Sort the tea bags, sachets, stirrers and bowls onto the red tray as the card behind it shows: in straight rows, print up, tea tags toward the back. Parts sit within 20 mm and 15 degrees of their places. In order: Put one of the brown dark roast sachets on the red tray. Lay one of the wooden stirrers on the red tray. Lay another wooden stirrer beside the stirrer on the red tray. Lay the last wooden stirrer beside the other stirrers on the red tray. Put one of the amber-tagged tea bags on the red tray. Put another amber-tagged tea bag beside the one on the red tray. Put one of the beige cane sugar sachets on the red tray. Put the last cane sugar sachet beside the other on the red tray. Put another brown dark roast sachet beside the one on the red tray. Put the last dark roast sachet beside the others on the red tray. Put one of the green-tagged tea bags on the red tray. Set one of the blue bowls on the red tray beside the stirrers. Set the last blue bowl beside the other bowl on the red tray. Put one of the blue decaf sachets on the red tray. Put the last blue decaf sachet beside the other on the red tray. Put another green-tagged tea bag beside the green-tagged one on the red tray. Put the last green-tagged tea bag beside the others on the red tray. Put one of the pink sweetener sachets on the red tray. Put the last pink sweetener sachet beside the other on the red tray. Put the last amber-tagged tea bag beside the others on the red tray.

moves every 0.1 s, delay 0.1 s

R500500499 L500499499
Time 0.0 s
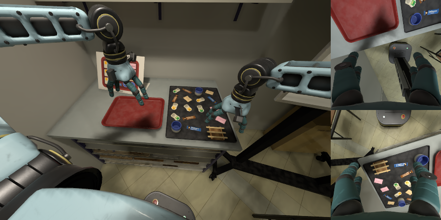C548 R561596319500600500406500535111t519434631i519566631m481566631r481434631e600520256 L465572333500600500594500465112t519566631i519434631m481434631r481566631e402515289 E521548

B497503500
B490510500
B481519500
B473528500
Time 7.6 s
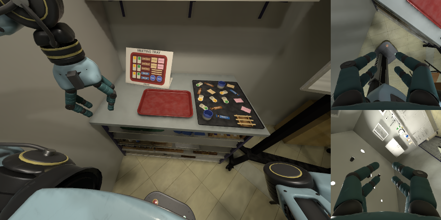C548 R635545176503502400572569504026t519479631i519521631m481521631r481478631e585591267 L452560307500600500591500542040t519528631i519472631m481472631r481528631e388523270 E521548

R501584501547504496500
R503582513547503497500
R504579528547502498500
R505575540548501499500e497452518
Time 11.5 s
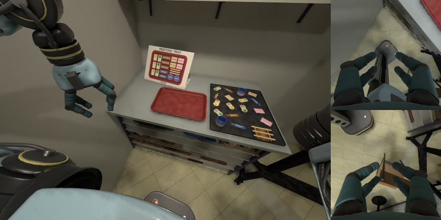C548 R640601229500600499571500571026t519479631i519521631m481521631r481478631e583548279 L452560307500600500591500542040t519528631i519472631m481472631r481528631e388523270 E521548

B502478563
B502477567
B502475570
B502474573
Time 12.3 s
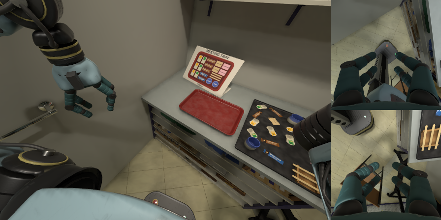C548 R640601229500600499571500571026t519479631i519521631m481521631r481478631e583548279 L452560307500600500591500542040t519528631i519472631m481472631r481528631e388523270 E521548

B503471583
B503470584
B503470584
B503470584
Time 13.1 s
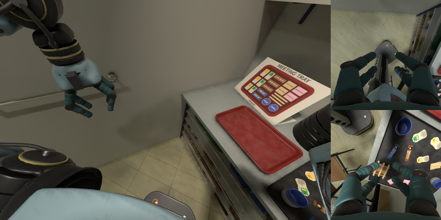C548 R640601229500600499571500571026t519479631i519521631m481521631r481478631e583548279 L452560307500600500591500542040t519528631i519472631m481472631r481528631e388523270 E521548

B502472578
B502473575
B502475573
B502476570
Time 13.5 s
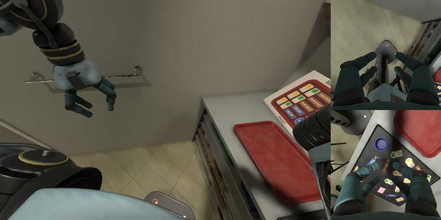C548 R640601229500600499571501571026t519479631i519521631m481521631r481478631e582548281 L452560307500600500591500542040t519528631i519472631m481472631r481528631e388523267 E521548

B502477566
B501478562
B501479558
B501481553
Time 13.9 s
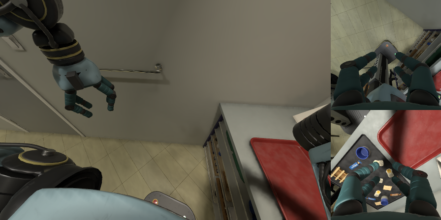C548 R640601229500600499571501571026t519479631i519521631m481521631r481478631e583548279 L452560307500600500591500542040t519528631i519472631m481472631r481528631e388523270 E521548

B501483548
B501484544
B501486539
B500488533
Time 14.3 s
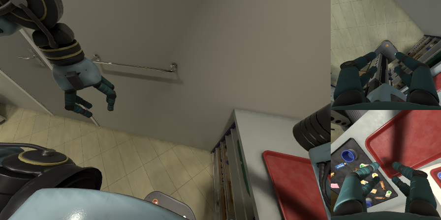C548 R640601229500600499571501571026t519479631i519521631m481521631r481478631e583548279 L452560307500600500591500542040t519528631i519472631m481472631r481528631e388523270 E521548

B500490528
B500492522
B500494516
B500496511
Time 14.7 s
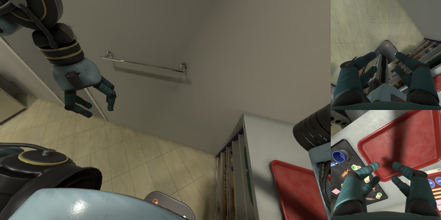C548 R640601229500600499571500571026t519479631i519521631m481521631r481478631e583548279 L452560307500600500591500542040t519528631i519472631m481472631r481528631e388523270 E521548

hold
hold
hold
hold
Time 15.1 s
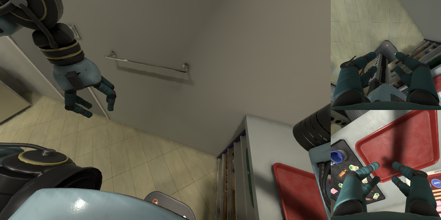C548 R640601229500600499571500571026t519479631i519521631m481521631r481478631e583548279 L452560307500600500591500542040t519528631i519472631m481472631r481528631e388523270 E521548

R500503499e500503500 L500503499e500503500
R500509499e500510500 L500509499e500509500
R500518499e500518500 L500517499e500517500
R500525499e500525500 L500525499e500524501
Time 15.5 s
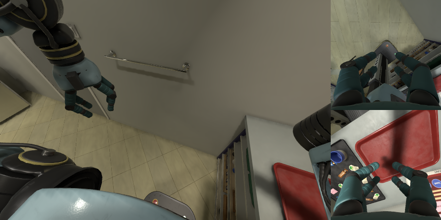C548 R640601229500600500571500571026t519479631i519521631m481521631r481478631e583549279 L452560307500600500591500542040t519528631i519472631m481472631r481528631e388524270 E521548

R500532499e500529500 L500532499e499530502
R500532499e500530500 L499532499e499531501
R499531499e500530500 L499530498e499530500
R499527499e499528500 L500527498e500527500
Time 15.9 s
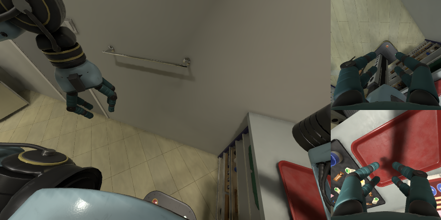C548 R640603229500600499571500571026t519479631i519521631m481521631r481478631e583548279 L452561307500600500591500542040t519528631i519472631m481472631r481528631e388524270 E521548

R499526499e499527500 L500526498e500526500
R500525499e500526500 L500525499e501525500
R500526499e500526500 L500526499e500526500
R500525499e500526500 L500525499e500526500
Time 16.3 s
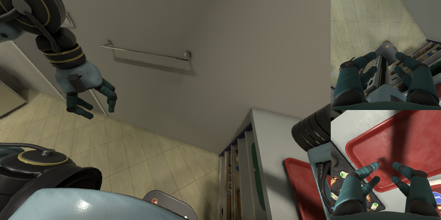C548 R640603229500600500571500571026t519479631i519521631m481521631r481478631e583548279 L452561307500600500591500542040t519528631i519472631m481472631r481528631e388524270 E521548

R500521499e500524500 L500521499e501523499
R500514499e500517500 L500513499e502516499
Le501508499
R500502499 L499502499
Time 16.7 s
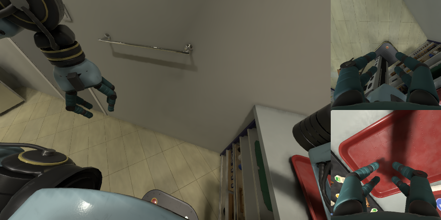C548 R640601229500600499571500571026t519479631i519521631m481521631r481478631e583548279 L453559307500600500591500542040t519528631i519472631m481472631r481528631e388523270 E521548

hold
hold
hold
E498500
E486499
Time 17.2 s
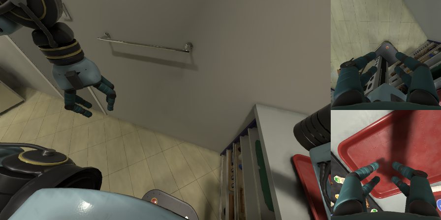C548 R640601229500600500571500571026t519479631i519521631m481521631r481478631e583547279 L452559307500600500591500542040t519528631i519472631m481472631r481528631e388523270 E521548

E463496
E435493
E406490
E380487
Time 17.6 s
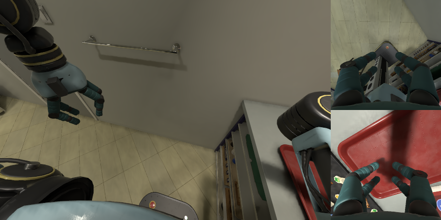C546 R637601261500600499552500585026t519479631i519521631m481521631r481478631e569548296 L436560293500600500578500562040t519528631i519472631m481472631r481528631e382524242 E508546

E359485
E344484
E335483
E334483
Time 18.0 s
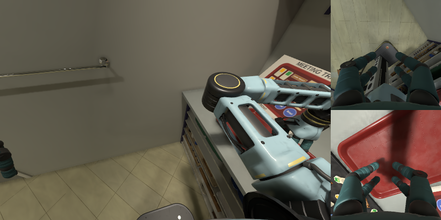C542 R591603337500600500490500599026t519479631i519521631m481521631r481478631e516549324 L412561240500600500524500597040t519528631i519472631m481472631r481528631e400525167 E470542

E340483
E353485
E373487
E397489
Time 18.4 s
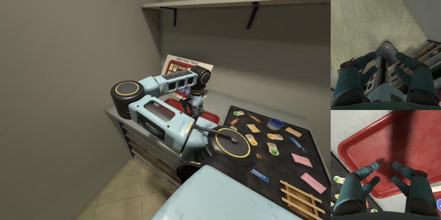C539 R515604368500600500435500576026t519479631i519521631m481521631r481478631e461550315 L422562187500600500465500594040t519528631i519472631m481472631r481528631e454526120 E436539

E426492
E457495
hold
hold
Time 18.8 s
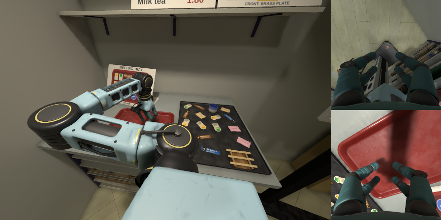C537 R472605365501600500415500552026t519479631i519521631m481521631r481478631e437551298 L439563165500600500438500578040t519528631i519472631m481472631r481528631e490527111 E418537

hold
hold
hold
hold
R513501499
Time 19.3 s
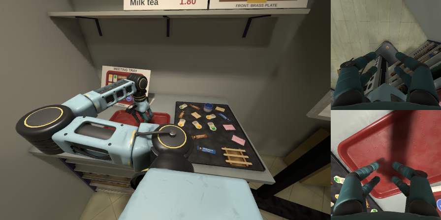C537 R470605365501600500414500551026t519479631i519521631m481521631r481478631e436551297 L440563164500600500437500578040t519528631i519472631m481472631r481528631e492527111 E417537

R528503497500501501500
R548506495500508501500
R563508493500515500500
R573509492500522500500
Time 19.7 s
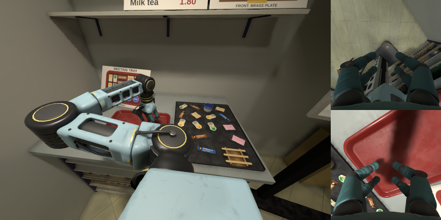C537 R487607364499600500420499560026t519479631i519521631m481521631r481478631e437551304 L440563164500600500437500578040t519528631i519472631m481472631r481528631e492527111 E417537

R577509492500525499500
R578509491500528499500
R578510491500530499500
R578510491500530499500
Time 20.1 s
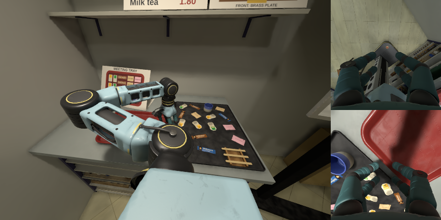C537 R513610361499600500444499583026t519479631i519521631m481521631r481478631e444551323 L440563164500600500437500578040t519528631i519472631m481472631r481528631e491527110 E417537

R578510491500530499500
R577511491500528499500
R573512491500525499500
R563515492500520499500
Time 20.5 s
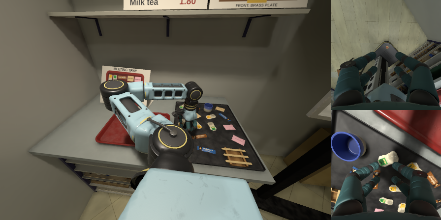C537 R535613359499600500470500595026t519479631i519521631m481521631r481478631e462552343 L440563164500600500437500578040t519528631i519472631m481472631r481528631e491527110 E417537

R551517493500514499500
R532518495500508499500
R517517497
R506511499
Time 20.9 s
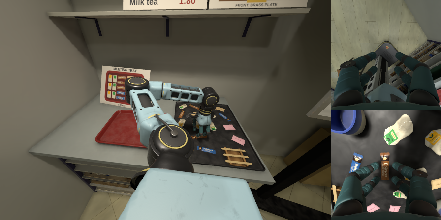C537 R548620357499600500482500598026t519479631i519521631m481521631r481478631e474553351 L440563164500600500437500578040t519528631i519472631m481472631r481528631e491527110 E417537

R502505500
hold
hold
hold
hold
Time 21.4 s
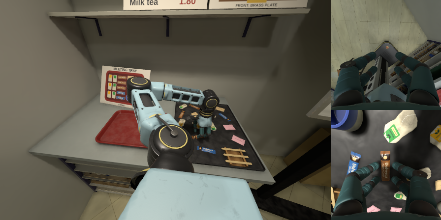C537 R549621357500600500482500598026t519479631i519521631m481521631r481478631e474553351 L440563164500600500437500578040t519528631i519472631m481472631r481528631e491527110 E417537

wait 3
R500507498500501500500
R500515497
R500516498
R500512499500501500500
R501507499
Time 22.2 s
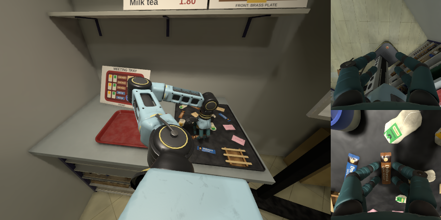C537 R549625357500600500483500599026t519479631i519521631m481521631r481478631e475553351 L440563164500600500437500578040t519528631i519472631m481472631r481528631e491527110 E417537

hold
hold
hold
Rt500499500
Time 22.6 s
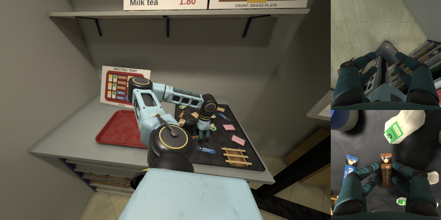C537 R549626357500600500484500599026t519479631i519521631m481521631r481479631e475553351 L440563164500600500437500578040t519528631i519472631m481472631r481528631e491527111 E417537

R500501500t500505500i500495500m500495500r500505500
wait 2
Rt500505500i500494500m500495500r500505500
Rt500505500m500495500r500505500
Rt500505500i500494500m500495500r500505500
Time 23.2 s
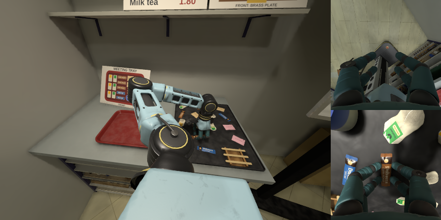C537 R549626357500600500484500599017t519486631i519520632m481515631r481484631e475553351 L440563164500600500437500578040t519528631i519472631m481472631r481528631e491527110 E417537

Rt500500499i500493499m500501500r500500499
Rt500499500r500499500
Ri500495499
Rt500504499i500492497m500493498r500507498
Rt500507498i500489496m500489497r500511497
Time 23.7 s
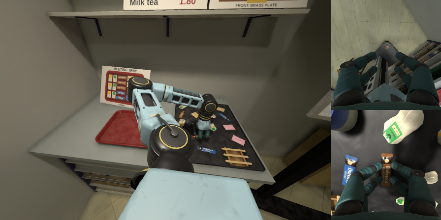C537 R549626357500600500484500599015t519487631i519518632m481515631r481485631e475553351 L440563164500600500437500578040t519528631i519472631m481472631r481528631e491527110 E417537

R501498499r500510497
R500494499i500491497m500491497r500508497e497503499
R501488500t500504499r500507497
R500482499
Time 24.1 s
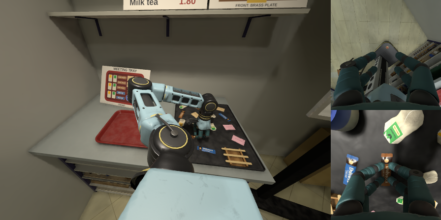C537 R549624357500600500484500599006t519490630i519512630m481511630r481489630e474554351 L440563164500600500437500578040t519528631i519472631m481472631r481528631e491527110 E417537

R500477499
R500475499t500504498
R501481500
hold
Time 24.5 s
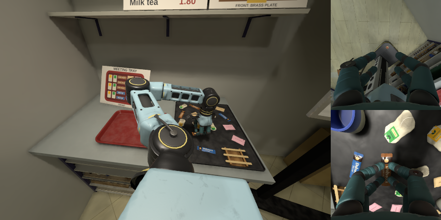C537 R549616357500600500484500599006t519490630i519512630m481511630r481489630e473553350 L440563164500600500437500578040t519528631i519472631m481472631r481528631e491527110 E417537

hold
hold
hold
R488500501
R474500504
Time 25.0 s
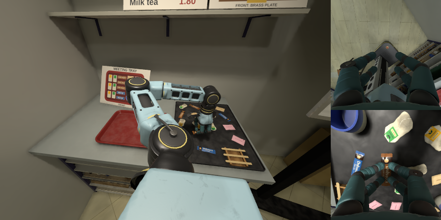C537 R549616357500600500484500599006t519490630i519512630m481511630r481489630e472553350 L440563164500600500437500578040t519528631i519472631m481472631r481528631e491527110 E417537

R455499508500502500500
R441499511500503500500
R431499513500505501500e446499456
R427499514500505501500
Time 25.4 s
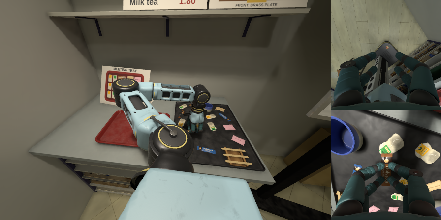C537 R530616360501600500487500599006t519490630i519512630m481511630r481489630e457552339 L440563164500600499437500578040t519528631i519472631m481472631r481528631e491527110 E417537

R426498514500506501500
R425499514500506501500
R425499514500507501500
R425499514500507501500
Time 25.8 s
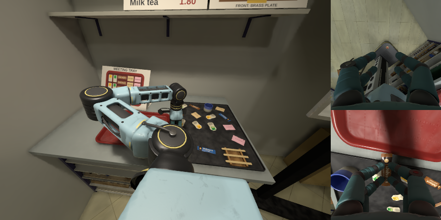C537 R504615365501600500494500600006t519490630i519512630m481511630r481489630e443552320 L440563164500600499437500578040t519528631i519472631m481472631r481528631e491527111 E417537

R425499514500507501500
R426499514500507501500
R428499514500507502500
R431498514500506502500
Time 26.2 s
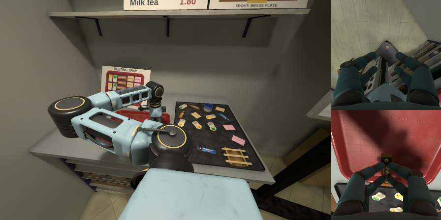C537 R482615369501600500502500600006t519490630i519512630m481511630r481489630e437552306 L440563164500600499437500578040t519528631i519472631m481472631r481528631e492527111 E417537

R438498512500505501500
R446499511500504501500
R455499509
R464499507
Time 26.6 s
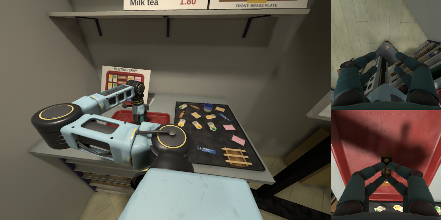C537 R459615374501600499508500600006t519490630i519512630m481511630r481489630e436553301 L440563164500600500437500578040t519528631i519472631m481472631r481528631e492527110 E417537

R473499506501501501500
R481500504
hold
R496500501
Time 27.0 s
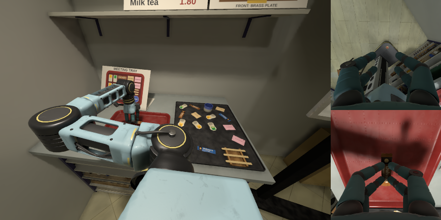C537 R451615375501600500509500600006t519490630i519512630m481511630r481489630e436553300 L440563164500600500437500578040t519528631i519472631m481472631r481528631e492527110 E417537

hold
R500499500500500501500
R501499500
hold
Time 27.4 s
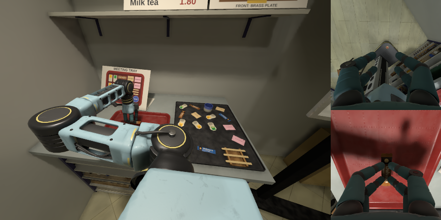C537 R451615375500600500509500600006t519490630i519512630m481511630r481489630e436553300 L440563164500600500437500578040t519528631i519472631m481472631r481528631e492527110 E417537

R501504500
R501513501
R501521501
R502524501
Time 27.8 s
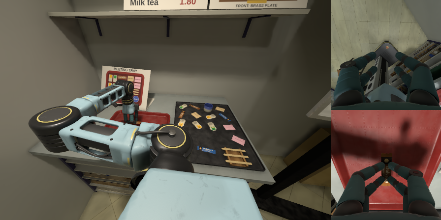C537 R451618375500600500509500600006t519490630i519512630m481511630r481489630e436555301 L440563164500600500437500578040t519528631i519472631m481472631r481528631e492527110 E417537

R502522500
R501517500
R501512499
R501507500
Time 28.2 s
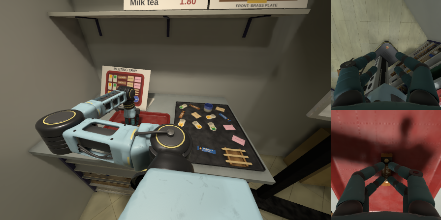C537 R451625375500600500509500600006t519490630i519512630m481511630r481489630e436558302 L440563164500600500437500578040t519528631i519472631m481472631r481528631e492527110 E417537

R501503500t500503499i500495498m500494498r500506498
Rt500498500i500499499m500499499r500500499
Rt500493501i500505501m500506501r500494501
Rt500491501i500507501m500508501r500492501
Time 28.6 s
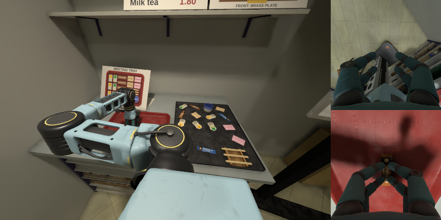C537 R451626375500600500509500600007t519489630i519512630m481511630r481489630e436558302 L440563164500600500437500578040t519528631i519472631m481472631r481528631e492527110 E417537

Rt500492501m500508501r500492501
hold
Rt500499500m500502500r500498500
hold
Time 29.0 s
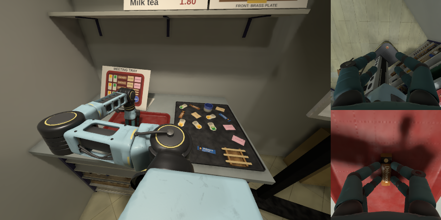C537 R451626375500600500509500600022t519481631i519519631m481519631r481481631e436558302 L440563164500600500437500578040t519528631i519472631m481472631r481528631e492527110 E417537

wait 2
R501492499
R501484499
R501477500
R501476500
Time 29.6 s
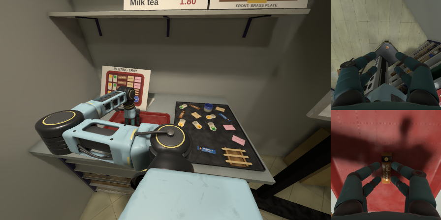C537 R451621375500600500509500600022t519481631i519519631m481519631r481481631e436556301 L440563164500600500437500578040t519528631i519472631m481472631r481528631e492527110 E417537

R501479500
R501484500
R501491500
hold
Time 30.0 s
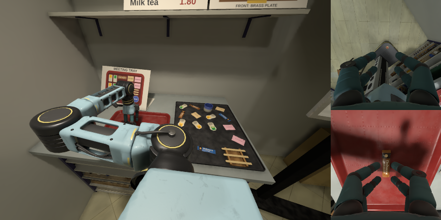C537 R451616375500600500509500600022t519481631i519519631m481519631r481481631e436554301 L440563164500600500437500578040t519528631i519472631m481472631r481528631e492527110 E417537

hold
R500499500
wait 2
Rt500497501i500502501m500502501r500498501
Rt500486503i500514503m500514503r500486503
Rt500470504i500530504m500530504r500469504
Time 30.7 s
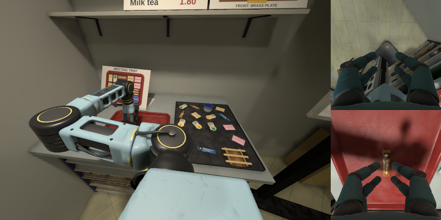C537 R451615375500600500509500600028t519477632i519522632m481522632r481478632e436554301 L440563164500600500437500578040t519528631i519472631m481472631r481528631e492527110 E417537

Rt500463500i500541500m500541500r500459500
Rt500466497i500536497m500536497r500464497
hold
hold
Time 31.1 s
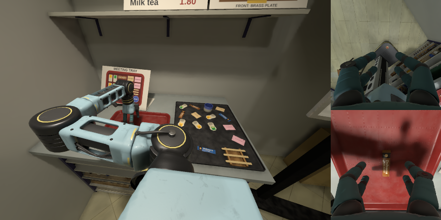C537 R451615375500600500509500600108t519437632i519561632m481561633r481439632e436554301 L440563164500600500437500578040t519528631i519472631m481472631r481528631e492527110 E417537

hold
hold
R514502502t500511500i500488500m500489500r500512500
R529504504r500512500
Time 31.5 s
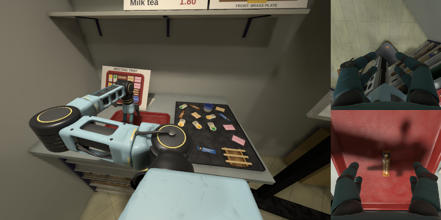C537 R452616375500600500509500600111t519436632i519564631m481564632r481436631e436554301 L440563164500600500437500578040t519528631i519472631m481472631r481528631e492527110 E417537

R549506506t500511500i500488500m500489500r500511500
R564508507t500510499i500489499m500490499r500510499
R573509508t500510499i500489498m500490499r500511499
R577509507t500510495i500489493m500490497r500511495
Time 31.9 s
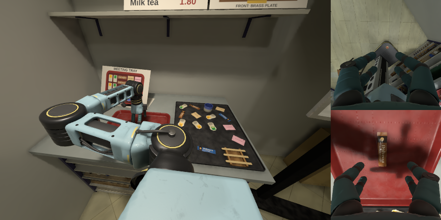C537 R471618378499600500509500600080t519452631i519548631m481550631r481451631e438554310 L440563164500600500437500578040t519528631i519472631m481472631r481528631e492527110 E417537

R579508505500501499500t500512487i500486486m500489489r500512488
R580506503t500517482i500484483m500485484r500517482
R580504500t500514485i500486485m500485483r500514484
R580502497t500511489i500490489m500488487r500511488
